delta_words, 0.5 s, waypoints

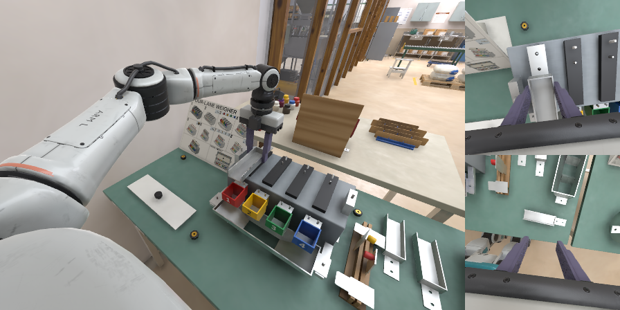R 418 281 -83, 0 100 0, 81 0 -59, 63. L 86 380 503, 0 100 0, 80 0 -61, 50. Base. Head 36 37. Camera 1372, 0 60 80, 100 0 0

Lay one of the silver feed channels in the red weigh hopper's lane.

R right 0 L down 14 near 1 tipaway 0 close 4 B500500500 E499500
